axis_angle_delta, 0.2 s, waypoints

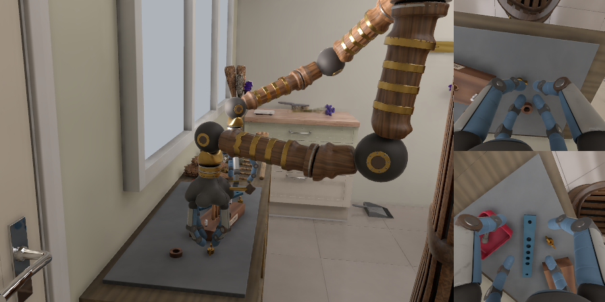R 678 -232 86, 0 0 -100, -53 85 0, 122, tips 0 -75 179, 64 0 179, 0 66 179, -64 0 179. L 533 243 74, -1 0 -100, -94 35 1, 28, tips 0 23 179, 23 0 178, 0 -24 179, -24 0 179. Base. Camera 68 1138 568, 41 -88 -24, -90 -43 3

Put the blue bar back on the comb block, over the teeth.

right position: -0.1 -0.4 -0.4; rotation: 0.04 0.02 -1.00 2.0; gripper: 10.4; thumb: 0.0 1.0 0.0; index: -1.2 0.0 0.0; middle: 0.0 -1.2 0.0; ring: 1.2 0.0 0.0
left position: 0.0 0.0 0.0; gripper: 2.8; index: -0.1 0.0 0.0; middle: 0.0 0.0 0.0; ring: 0.0 0.0 0.0
base: 0.0 0.0 0.0
